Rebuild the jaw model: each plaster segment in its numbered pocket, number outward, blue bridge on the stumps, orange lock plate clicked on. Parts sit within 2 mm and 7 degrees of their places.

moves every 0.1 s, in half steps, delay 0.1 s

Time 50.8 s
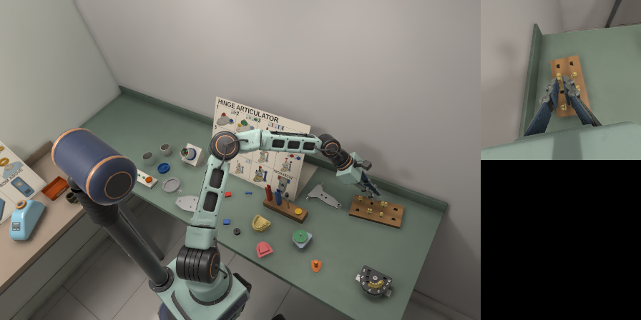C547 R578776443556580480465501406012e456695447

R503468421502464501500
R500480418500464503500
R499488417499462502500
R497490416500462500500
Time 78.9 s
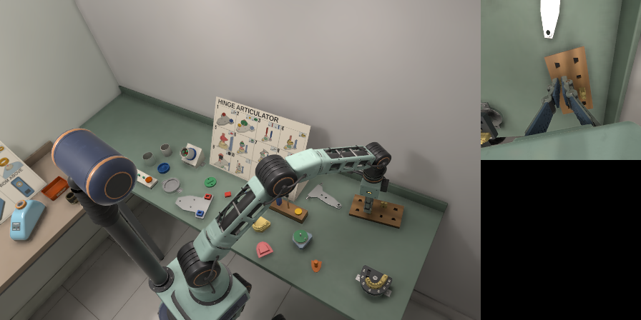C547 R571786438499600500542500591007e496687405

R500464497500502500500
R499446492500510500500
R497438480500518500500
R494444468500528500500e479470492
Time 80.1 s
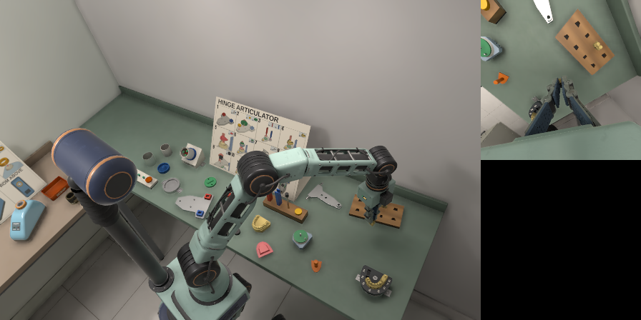C547 R567766414500600501586500551007e485672396

R485492439500538500500
R485492442500536500500
R485494442499536502500
R485492439499538502500
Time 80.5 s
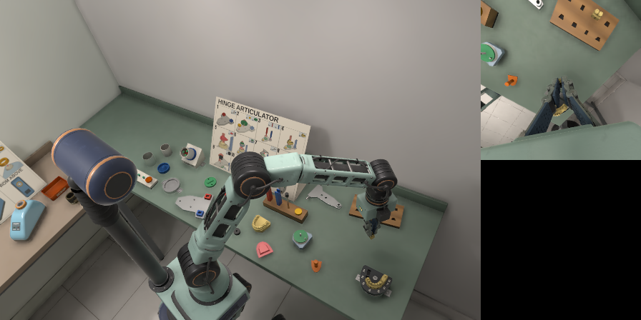C547 R563764401500600501597500525007e481667392

R484494441500538500500
R484496441500538500500
R483498443499538502500
R482504440499538502500
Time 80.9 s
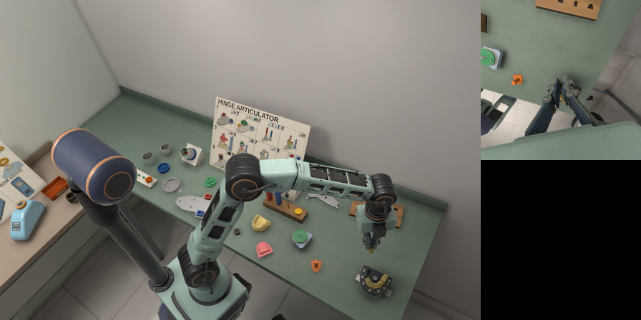C547 R560763388500600501600500496007e478664388

R483512443498534499500
R485528452498526499500
R490542466500518500500e509506501
R496544482
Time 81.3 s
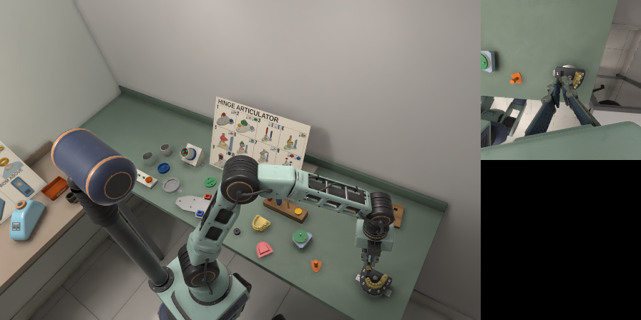C547 R557767377500600501596500473007e476663386

R498538493500502500500
R500522500
hold
hold
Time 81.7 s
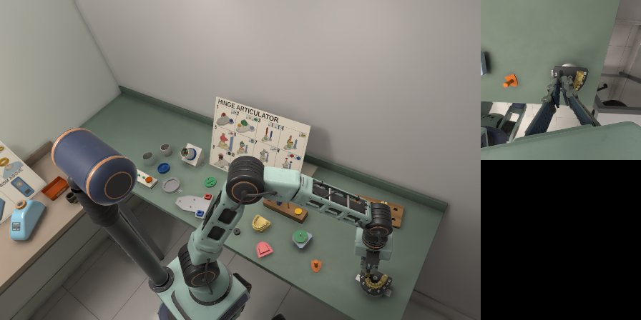C547 R556774375500600501596500471007e479664386

hold
R500500497
R498502496
R499504494499502502500
R499504494
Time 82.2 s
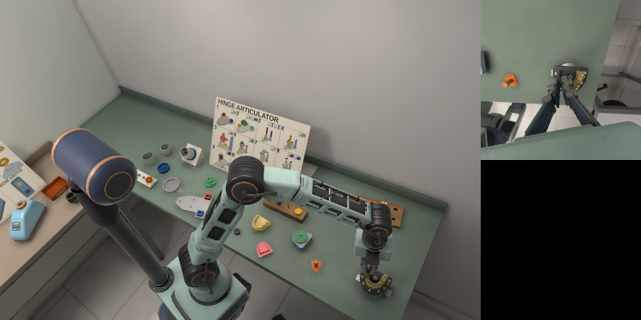C547 R556774375500600501596500471007e479664386

R500506497
R498508499
R500510500
R500510500
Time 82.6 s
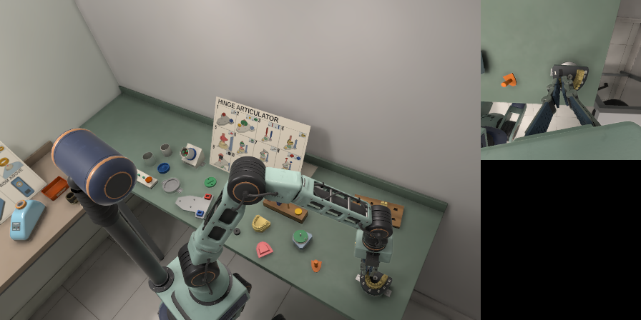C547 R556776374499600500596501470007e479665386

R500510500
R500510500
R500510500
hold
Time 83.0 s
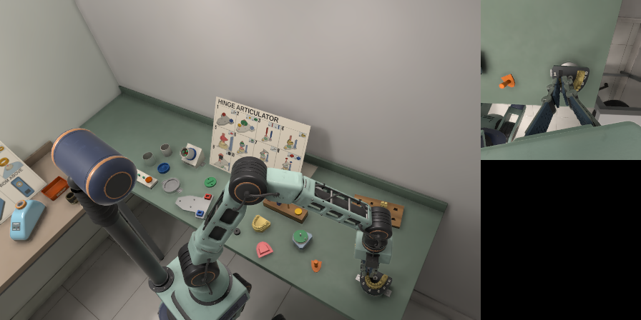C547 R556778374500600500596500470007e480666386

hold
R500502500500500500514
R500500500
hold
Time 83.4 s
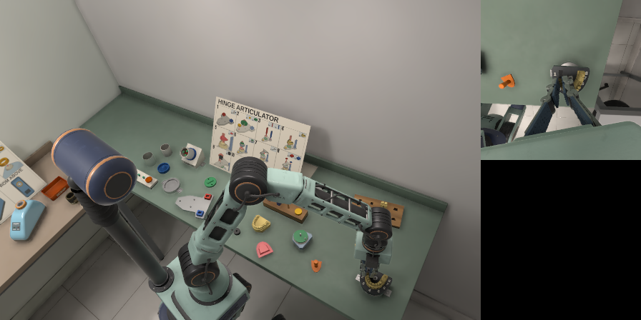C547 R556778374500600500596501470014e480666386

hold
R500498500
hold
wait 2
R500490500
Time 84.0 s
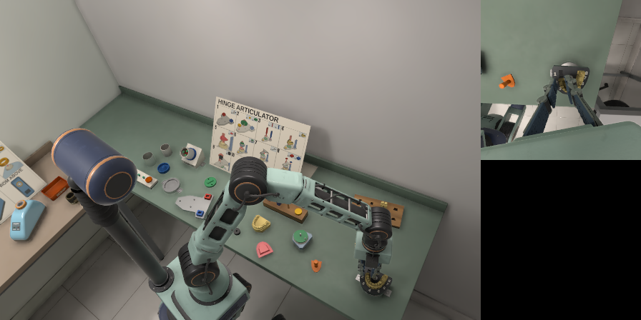C547 R556778374500600500596500470021e480666386

R500478503500498500500
R508472516500494500500
R517474535500488500500
R523486549500478500500
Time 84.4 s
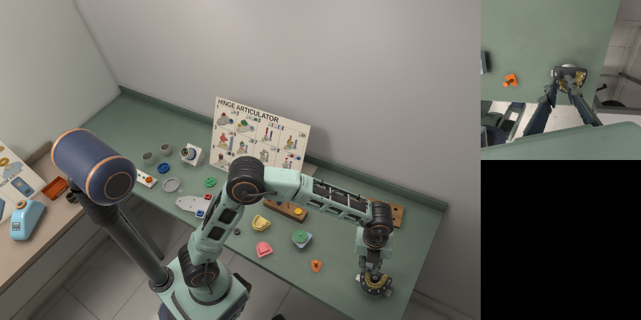C547 R557773376500600501596500474021e479665386

R526494556500468500500
R529498558500462500500
R528500560500462500500
R528504560500462500500
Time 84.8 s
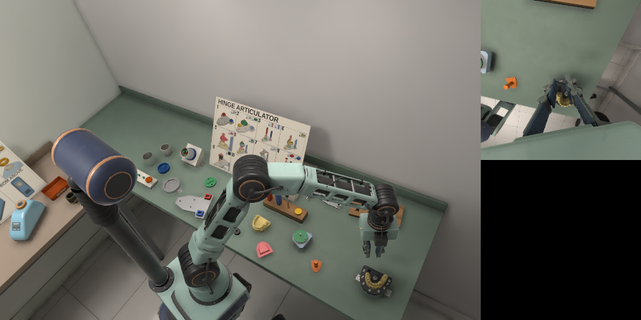C547 R563771388500600500600500498021e482667389

R528504560500462500500
R526504559500462500500
R528504560501462498500
R526506559501464498500
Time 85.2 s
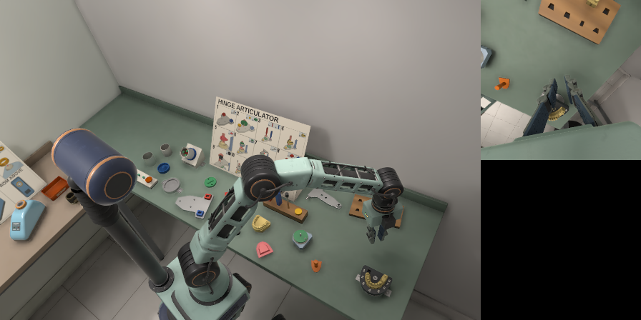C547 R569772402499600500596501526021e486672392

R525506561500464500500
R525506561500462500500e522532524
R525504558503462500500e522532524
R525504561503464500500e523532519
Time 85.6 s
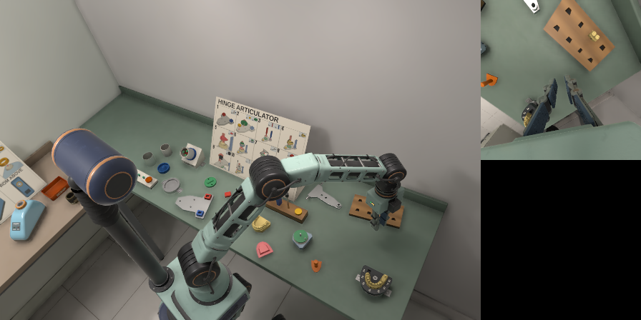C547 R574773415499600500585501552021e492678397

R527504562501464498500
R524506562500462500500
R524508559500462500500
R524510559501464498500
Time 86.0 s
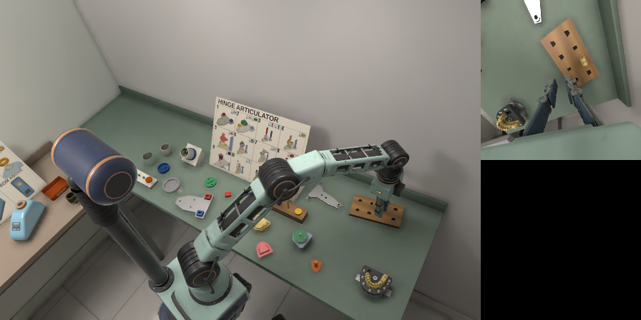C547 R579774428499600500567501574021e497686401

R524512559501464498500
R522520558500468500500
R518530553500474500500
R512532534501484498500
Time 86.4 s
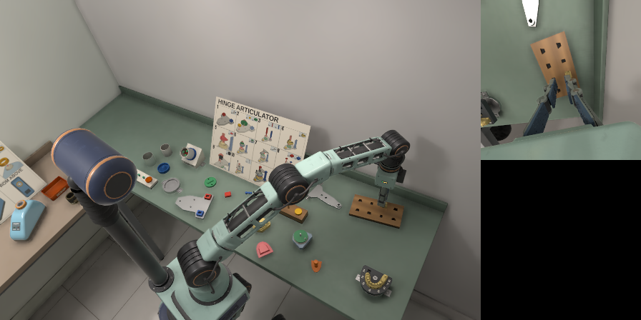C547 R584778441499600500546501589021e503699406

R506526512501494498500
R503514502
hold
hold
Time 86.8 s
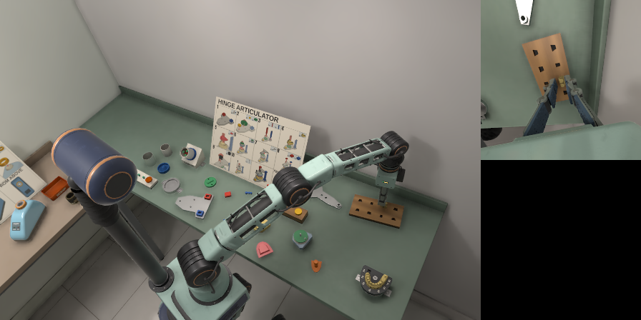C547 R585783444499600500542500591021e506706408

hold
hold
R500510500
R500520500
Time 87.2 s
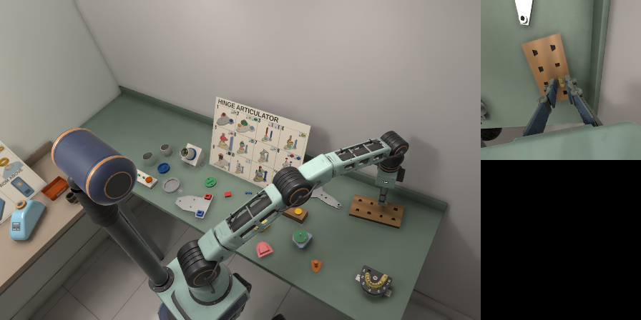C547 R585782444500600500542500591021e505705408

R500526500
R500526500
R500520500
R500514500
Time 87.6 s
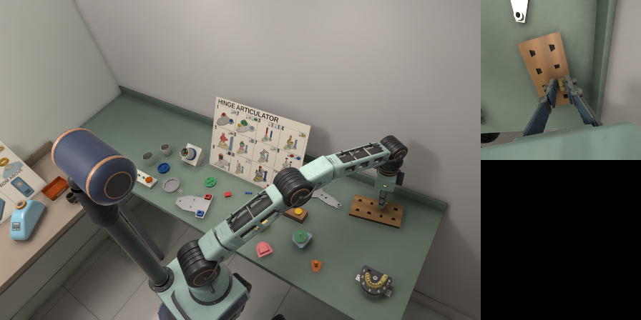C547 R585788444500600500542500591021e506707408

R500508500
hold
hold
hold
R500500500500502500488
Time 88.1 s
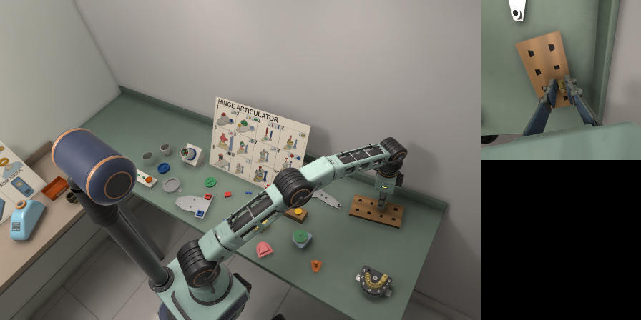C547 R585789444500600500542500591021e506707409

hold
R500500500500500500500
hold
hold
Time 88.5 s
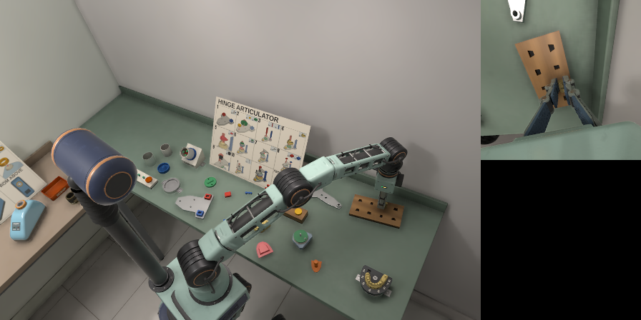C547 R585789444500600500543500591013e506707409

R500500500500500500495
hold
hold
R500482500
R498462499500502500500
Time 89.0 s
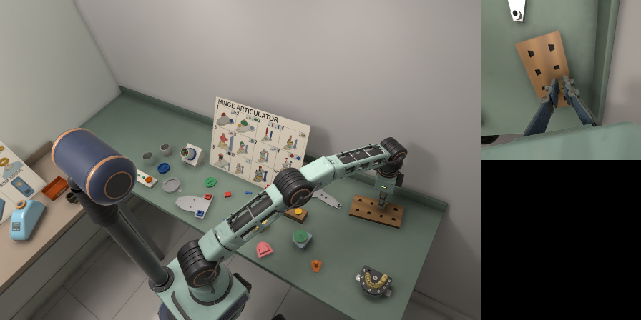C547 R585789444500600500543500591013e506707409

R495444489500510500500
R493438480500522500500
R489444467500532500500
R485458459499538502500
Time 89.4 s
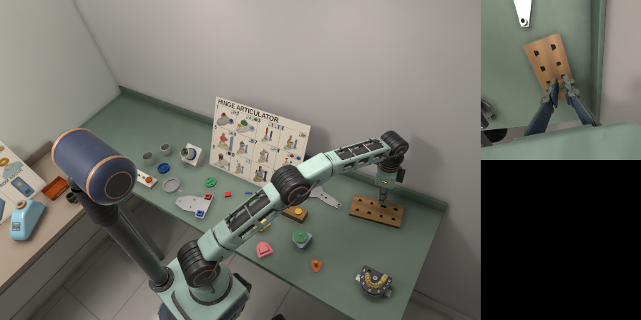C547 R585779442500600500550500587013e504701407

R483470453499538502500
R481478449500538500500
R480484446500540500500
R479488445499540502500
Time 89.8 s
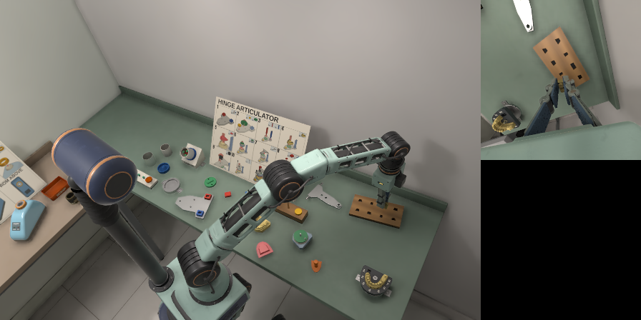C547 R581772432500600500572500569013e499690403

R479492447499538502500
R479492447500540500500
R477492446500540500500e473466490
R479492445499538502500
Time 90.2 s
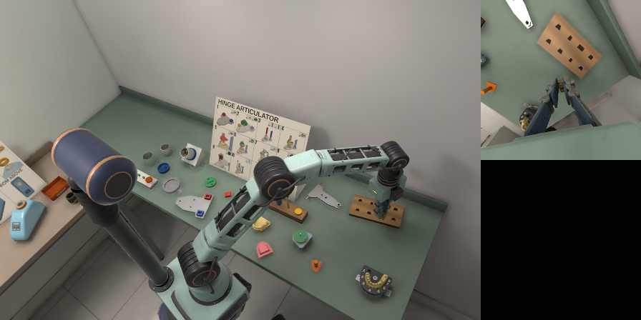C547 R576769420500600500590500544013e494681399

R477492446499538502500
R477494443500540500500
R477494446500540500500
R477494446499538502500
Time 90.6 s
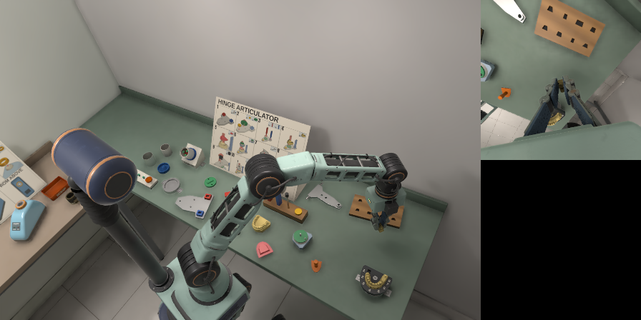C547 R572768408500600501599500516013e488674396

R476494448499538502500
R477494446500540500500
R477496446500540500500
R476500445499540502500
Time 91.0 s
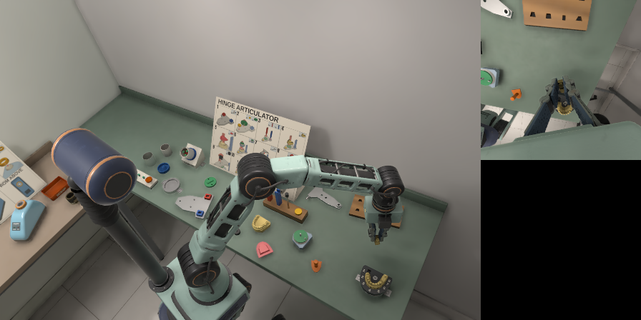C547 R567767397500600501599500486013e484669392

R475502447499538502500
R475510449500536500500
R479526455500530500500
R483542463499522502500
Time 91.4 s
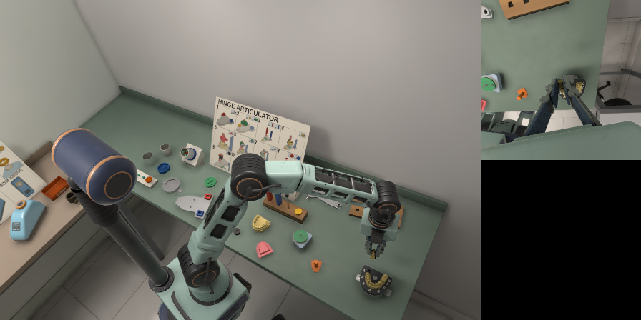C547 R561767385499600501591501458013e480666390

R491546479
R498540493498502499500
R500524500
hold
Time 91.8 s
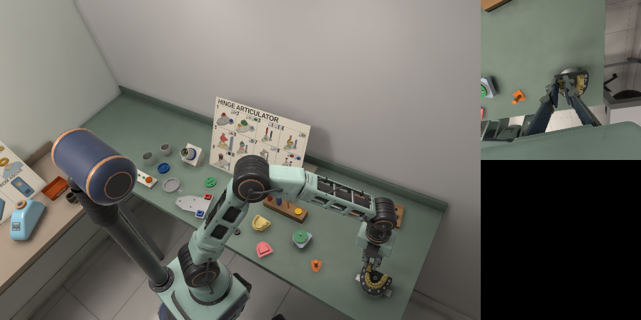C547 R559777380499600500586501449013e482667389

hold
hold
R498502499
R498502496500502500500
R496504495
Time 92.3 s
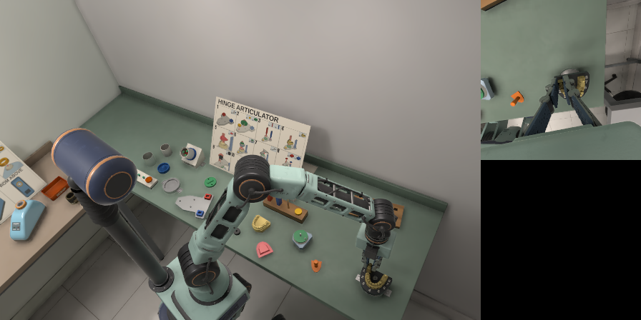C547 R559778380500600500586500449013e482667389

R498506496
R500508497
R500508500
R500508500
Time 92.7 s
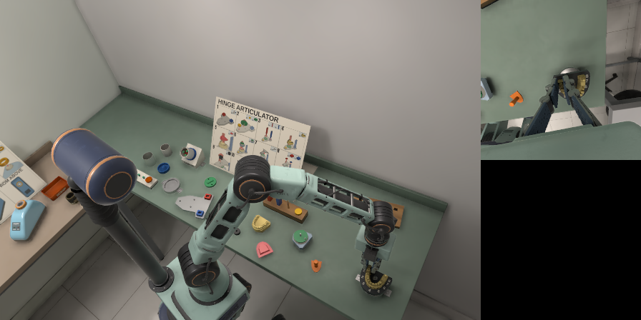C547 R559779379500600500586500449013e482668389

R500510500
R500510500
R500510500
R500508500
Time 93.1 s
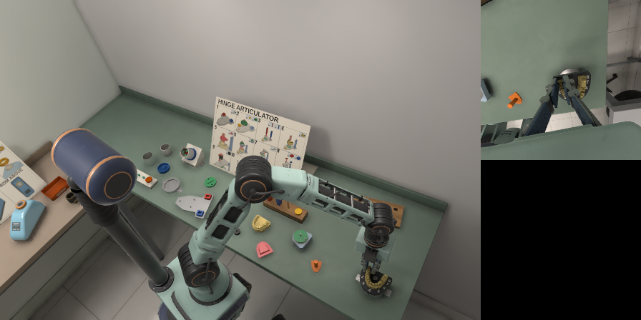C547 R559781379500600500586500449013e483668389

hold
hold
R500502500500500500510
R500500500500500500508
hold
